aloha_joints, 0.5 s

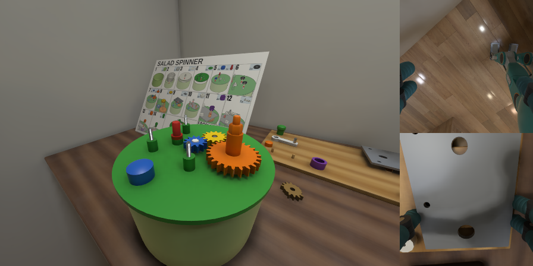R joints 94 111 -117 100 105 -56 52, 306 -579 29, 0 1 -100, 61 -79 0, 96, tips 0 -59 146, 12 55 146, -12 55 146. L joints 90 128 -56 127 -56 101 -63, 233 419 302, 1 0 -100, -1 -100 0, 112, tips 0 65 146, 12 -64 147, -12 -64 147. Torso joints 478. Base. Head -14 24. Camera 198 -22 216, 89 -22 -41, -24 -97 0
[1.573, 2.226, -0.970, 2.210, -0.975, 1.760, -1.105, 0.89, 0.000, 0.065, 0.146, 0.012, -0.064, 0.147, -0.012, -0.064, 0.147, 1.638, 1.936, -2.050, 1.744, 1.826, -0.980, 0.902, 0.76, 0.000, -0.059, 0.146, 0.012, 0.055, 0.146, -0.012, 0.055, 0.146, 0.478, 0.000, 0.000, 0.000, -0.244, 0.421]

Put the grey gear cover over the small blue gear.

[1.573, 2.227, -0.971, 2.210, -0.975, 1.760, -1.106, 0.89, 0.000, 0.066, 0.146, 0.012, -0.064, 0.147, -0.012, -0.065, 0.147, 1.681, 2.002, -1.970, 1.810, 1.797, -1.101, 0.946, 0.65, 0.000, -0.040, 0.146, 0.012, 0.041, 0.147, -0.012, 0.040, 0.146, 0.478, 0.000, 0.000, 0.000, -0.244, 0.421]
